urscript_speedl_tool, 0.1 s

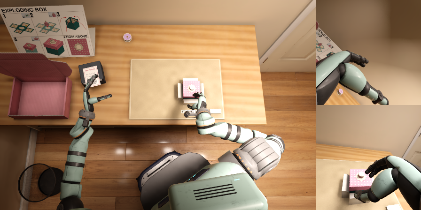R 172 1143 342, -42 84 33, 52 -8 85, 44, tips 13 11 104, 18 68 105, 4 68 105. L -214 946 343, 80 -16 58, 59 11 -80, 81, tips 13 10 103, 18 -89 104, 3 -89 105. Base. Camera 2114, 1 96 27, 100 -1 0

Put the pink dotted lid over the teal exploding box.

speedl(in_tool([-0.003, -0.007, -0.001, 0.00, 0.00, 0.00]), a=5) # right
rq_move(115) # right
set_thumb([0.000, 0.000, 0.000]) # right
set_index([0.000, 0.000, 0.000]) # right
set_middle([0.000, 0.000, 0.000]) # right
speedl(in_tool([0.000, 0.000, 0.000, 0.00, 0.00, 0.00]), a=5) # left
rq_move(0) # left
set_thumb([0.000, 0.000, 0.000]) # left
set_index([0.000, 0.000, 0.000]) # left
set_middle([0.000, 0.000, 0.000]) # left
set_base([0.000, 0.000, 0.00])
